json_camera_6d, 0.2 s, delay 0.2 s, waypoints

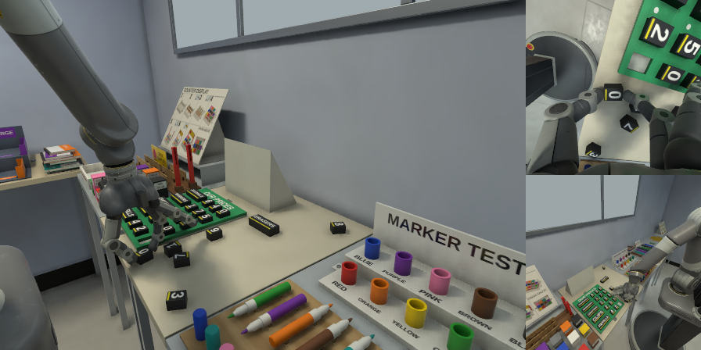R -272 164 707, 8 93 37, 62 -34 71, 31, tips 0 -28 176, 30 123 158, 0 26 178, -30 124 157. Base. Camera 1253, -3 -95 -32
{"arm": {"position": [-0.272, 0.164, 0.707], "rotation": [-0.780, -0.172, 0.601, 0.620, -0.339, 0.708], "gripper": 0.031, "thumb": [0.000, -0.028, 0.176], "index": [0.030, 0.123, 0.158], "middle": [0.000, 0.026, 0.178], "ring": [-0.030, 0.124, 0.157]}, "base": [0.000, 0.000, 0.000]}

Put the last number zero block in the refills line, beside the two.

{"arm": {"position": [-0.272, 0.153, 0.704], "rotation": [-0.774, -0.177, 0.608, 0.628, -0.339, 0.701], "gripper": 0.015, "thumb": [0.000, -0.022, 0.174], "index": [0.030, 0.115, 0.165], "middle": [0.000, 0.016, 0.175], "ring": [-0.030, 0.116, 0.165]}, "base": [0.000, 0.000, 0.000]}
